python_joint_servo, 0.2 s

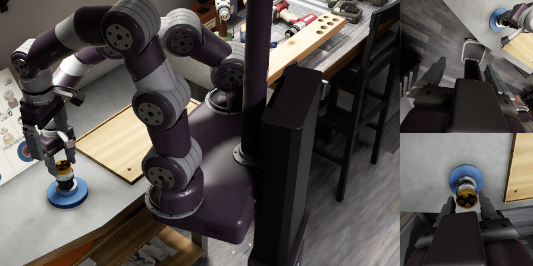R joints -24 49 31 62 0 39 43, 498 2 123, -1 0 -100, -33 -94 0, 57. L joints -1 5 1 118 0 55 1, 371 185 399, 0 0 -100, 0 -100 0, 94. Torso joints 835. Base. Camera -344 1052 1309, 28 -71 -64, -93 -36 -1
right.servo_j([-0.411, 0.853, 0.539, 1.077, 0.004, 0.679, 0.742])
right.gripper.move(0.057)
left.servo_j([-0.016, 0.093, 0.022, 2.066, 0.001, 0.959, 0.015])
left.gripper.move(0.094)
torso.move(0.835)
base.move(0.000, 0.000, 0.000)

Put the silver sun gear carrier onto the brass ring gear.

right.servo_j([-0.405, 0.817, 0.542, 1.102, 0.004, 0.687, 0.737])
